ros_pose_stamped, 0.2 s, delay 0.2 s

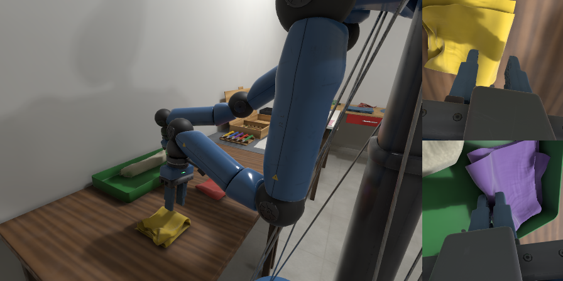R 643 -115 46, 4 -43 -90, -2 -90 43, 9. L 388 194 57, 0 12 -99, -9 -99 -12, 36. Base. Camera -2 626 456, 50 -80 -32, -84 -54 4
right_pose: {position: {x: 0.6429, y: -0.1149, z: 0.0464}, orientation: {x: 0.975, y: -0.005, z: 0.024, w: 0.222}}
right_gripper: {position: 0.0085}
left_pose: {position: {x: 0.3880, y: 0.1937, z: 0.0569}, orientation: {x: -0.997, y: 0.043, z: 0.004, w: 0.060}}
left_gripper: {position: 0.0356}
base: {forward: 0.0000, left: 0.0000, turn_left: 0.000}

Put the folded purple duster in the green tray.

right_pose: {position: {x: 0.6428, y: -0.1006, z: 0.0307}, orientation: {x: 0.974, y: -0.006, z: 0.030, w: 0.223}}
right_gripper: {position: 0.0044}
left_pose: {position: {x: 0.3879, y: 0.1937, z: 0.0569}, orientation: {x: -0.997, y: 0.043, z: 0.004, w: 0.060}}
base: {forward: 0.0001, left: 0.0000, turn_left: 0.000}
